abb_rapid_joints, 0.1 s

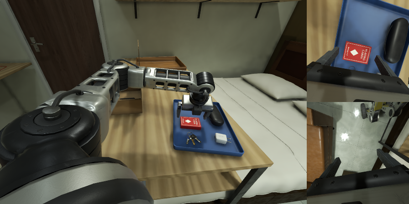R joints 20 114 -4 130 -62 89 -145, 274 -346 1062, 0 0 -100, 0 100 0, 110. L joints 79 61 -86 99 -116 85 90, 492 366 901, 22 26 -94, 77 -64 0, 109. Torso joints 396. Base. Head 57 34. Camera 89 74 1288, 46 69 -56, 83 -55 0
T_ROB_R: MoveAbsJ [20.3,113.8,-3.8,130.1,-61.6,88.6,-145.2], vmax, fine, tool0;
T_ROB_R: g_MoveTo 110.0;
T_ROB_L: MoveAbsJ [79.4,61.4,-86.1,99.5,-116.0,85.1,89.9], vmax, fine, tool0;
T_ROB_L: g_MoveTo 109.1;
Set_torso [395.9];
Set_base [0.0,0.0,0.0];
Set_head [56.6,33.8];

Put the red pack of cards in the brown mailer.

T_ROB_R: MoveAbsJ [20.3,113.8,-3.8,130.1,-61.6,88.7,-145.3], vmax, fine, tool0;
T_ROB_L: MoveAbsJ [76.5,61.0,-87.0,98.9,-118.3,81.6,90.5], vmax, fine, tool0;
Set_base [0.1,0.0,0.0];
